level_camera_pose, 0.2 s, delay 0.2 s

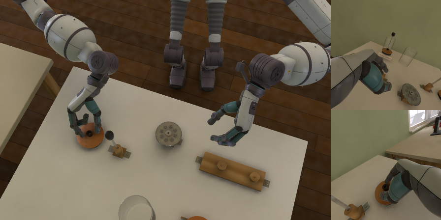R -321 1150 428, 19 67 -72, -97 0 -25, 19, tips 22 31 153, 23 85 155, 9 54 93. L 122 1059 393, -74 66 -14, -18 1 98, 36, tips 21 -29 153, 30 -86 154, 6 -86 154. Base. Camera 2011, -4 92 40, 100 4 0
R420788357519567428403500475019t500500500i500500500m500500500 L530765348426566486482501598036t500500500i500500500m500500500 B500500500

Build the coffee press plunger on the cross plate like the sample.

R420788357519567428403500475009t500506500i500494500 Lt500499500
